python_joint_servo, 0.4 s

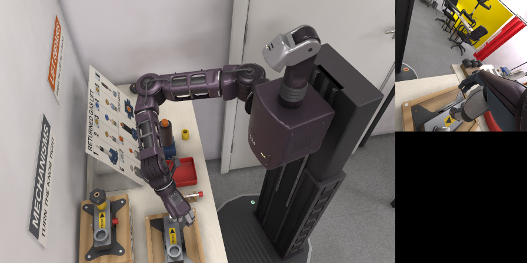R joints 81 33 -99 108 103 -49 -43, 387 25 152, 1 0 -100, -32 95 0, 43, tips 13 17 104, 20 73 105, 5 72 105, -8 34 55, -18 33 50. Torso joints 680. Base. Camera 541 494 1190, -25 -57 -78, -91 41 -1
arm.servo_j([1.412, 0.571, -1.720, 1.879, 1.793, -0.864, -0.752])
arm.gripper.move(0.043)
arm.move_thumb(0.013, 0.017, 0.104)
arm.move_index(0.020, 0.073, 0.105)
arm.move_middle(0.005, 0.072, 0.105)
arm.move_ring(-0.008, 0.034, 0.055)
arm.move_little(-0.018, 0.033, 0.050)
torso.move(0.680)
base.move(0.000, 0.000, 0.000)

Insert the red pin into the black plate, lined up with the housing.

arm.servo_j([1.360, 0.854, -1.818, 2.175, 1.416, -0.701, -0.329])
arm.gripper.move(0.027)
arm.move_thumb(0.013, 0.021, 0.104)
arm.move_index(0.020, 0.060, 0.105)
arm.move_middle(0.005, 0.059, 0.105)
arm.move_little(-0.017, 0.033, 0.050)
